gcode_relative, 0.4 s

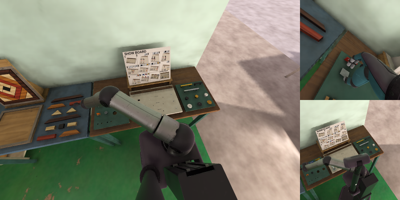R 532 510 918, 0 0 -100, 100 -4 0, 35, tips 15 22 125, 24 72 126, 6 72 125, -10 40 66, -21 39 59. Base. Head -12 60. Camera 8 144 1752, 49 -10 -87, -20 -98 0

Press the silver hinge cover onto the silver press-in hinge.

G91 G1 X-0.5 Y-0.7 Z-12.9 A0.4 B0.0 C-1.5 S35.3
